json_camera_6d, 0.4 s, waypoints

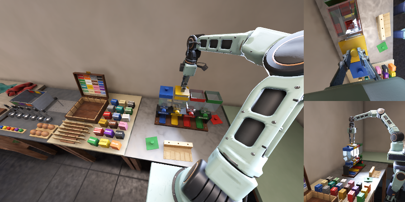R 213 -92 693, 0 68 74, -15 73 -67, 26. Base. Camera 831, 0 -68 -74
{"arm": {"position": [0.213, -0.092, 0.693], "rotation": [0.988, 0.114, -0.101, -0.153, 0.729, -0.668], "gripper": 0.026}, "base": [0.000, 0.000, 0.000]}

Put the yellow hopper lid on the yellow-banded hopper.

{"arm": {"position": [0.213, -0.087, 0.700], "rotation": [0.989, 0.110, -0.095, -0.145, 0.727, -0.671], "gripper": 0.020}, "base": [0.000, 0.000, 0.000]}
